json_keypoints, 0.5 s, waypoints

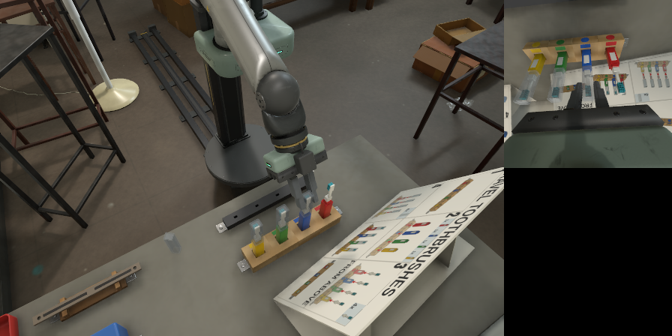R 753 -208 138, 50 0 -87, 0 100 0, 21. Camera 1018 -453 688, -56 27 -78, 50 87 -6
{"arm": {"points": [693.0, -207.5, 241.5, 753.2, -228.0, 137.8, 753.1, -187.4, 137.7]}}

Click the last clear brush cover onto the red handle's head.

{"arm": {"points": [688.7, -207.1, 241.6, 748.7, -237.3, 137.8, 748.8, -177.6, 137.7]}}
